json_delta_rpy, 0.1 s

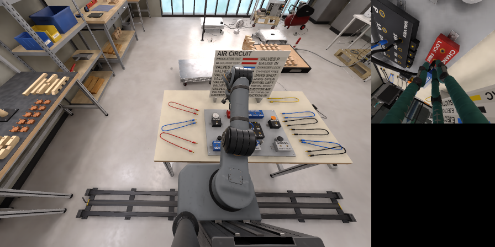R 633 -240 77, -15 -44 -89, 28 84 -46, 24. Base. Head 0 57. Camera 10 169 841, 54 0 -84, 0 -100 0

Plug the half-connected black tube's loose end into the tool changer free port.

{"arm": {"position": {"x": 0.0, "y": 0.3, "z": 0.3}, "rotation": {"roll": 0.0, "pitch": 0.0, "yaw": 0.2}, "grip": 0.00}}
